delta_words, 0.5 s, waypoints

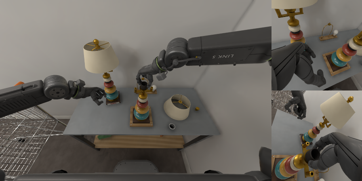R 42 310 321, 0 100 0, -82 0 57, 30, tips 12 17 105, 20 60 105, 5 60 106, -8 34 55, -18 33 50. L -161 385 278, 64 72 -25, -3 -31 -95, 23, tips 13 -15 91, 14 -64 91, 5 -37 63, -8 -33 55, -18 -33 50. Base. Head 0 48. Camera 657, 0 74 67, 100 0 0

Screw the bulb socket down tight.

R left 1 cw 58 close 18t501512498i499493499m500492498r500500498l501500499 L left 1 open 1t500500500m500500500r500500500l500500500 B500500500
